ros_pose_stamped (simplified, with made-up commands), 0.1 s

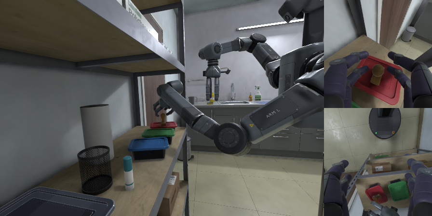R 431 -139 252, 0 0 -100, 0 100 0, 151, tips 22 -87 176, 22 87 176, -22 87 176, -22 -87 176. L 773 -163 153, 54 -57 -62, -72 -69 0, 49, tips 22 34 176, 22 -34 176, -22 -35 176, -22 35 176. Camera 384 799 321, 37 -92 -13, -93 -37 -5
right_pose: {position: {x: 0.4312, y: -0.1387, z: 0.2524}, orientation: {x: 0.001, y: 1.000, z: 0.001, w: 0.001}}
right_gripper: {position: 0.1513}
right_thumb: {thumb_x: 0.0221, thumb_y: -0.0874, thumb_z: 0.1760}
right_index: {index_x: 0.0221, index_y: 0.0872, index_z: 0.1761}
right_middle: {middle_x: -0.0221, middle_y: 0.0872, middle_z: 0.1761}
right_ring: {ring_x: -0.0221, ring_y: -0.0872, ring_z: 0.1761}
left_pose: {position: {x: 0.7732, y: -0.1629, z: 0.1531}, orientation: {x: 0.827, y: -0.352, z: 0.402, w: 0.173}}
left_gripper: {position: 0.0492}
left_thumb: {thumb_x: 0.0221, thumb_y: 0.0345, thumb_z: 0.1758}
left_index: {index_x: 0.0221, index_y: -0.0340, index_z: 0.1758}
left_middle: {middle_x: -0.0221, middle_y: -0.0349, middle_z: 0.1757}
left_ring: {ring_x: -0.0221, ring_y: 0.0353, ring_z: 0.1758}

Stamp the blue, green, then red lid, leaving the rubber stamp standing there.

right_pose: {position: {x: 0.4312, y: -0.1387, z: 0.2523}, orientation: {x: 0.001, y: 1.000, z: 0.000, w: 0.001}}
left_pose: {position: {x: 0.7696, y: -0.1588, z: 0.1568}, orientation: {x: 0.827, y: -0.352, z: 0.402, w: 0.173}}
left_gripper: {position: 0.0726}
left_thumb: {thumb_x: 0.0221, thumb_y: 0.0467, thumb_z: 0.1758}
left_index: {index_x: 0.0221, index_y: -0.0472, index_z: 0.1758}
left_middle: {middle_x: -0.0221, middle_y: -0.0465, middle_z: 0.1757}
left_ring: {ring_x: -0.0221, ring_y: 0.0469, ring_z: 0.1758}
